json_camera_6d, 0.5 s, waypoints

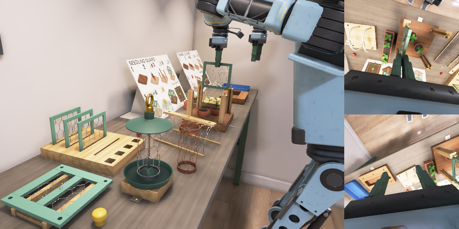R 417 -279 1216, -4 94 32, -56 24 -79, 66. L 208 -229 1112, -4 95 32, -39 28 -88, 5. Base. Camera 1225, 4 -95 -32
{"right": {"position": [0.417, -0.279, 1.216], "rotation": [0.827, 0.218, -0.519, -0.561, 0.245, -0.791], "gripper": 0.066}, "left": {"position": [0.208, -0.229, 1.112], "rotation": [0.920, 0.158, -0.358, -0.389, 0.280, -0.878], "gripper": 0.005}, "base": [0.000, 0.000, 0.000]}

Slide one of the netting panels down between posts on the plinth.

{"right": {"position": [0.417, -0.279, 1.216], "rotation": [0.827, 0.218, -0.519, -0.561, 0.245, -0.791], "gripper": 0.066}, "left": {"position": [0.205, -0.185, 1.126], "rotation": [0.920, 0.158, -0.358, -0.390, 0.279, -0.878], "gripper": 0.000}, "base": [0.000, 0.000, 0.000]}
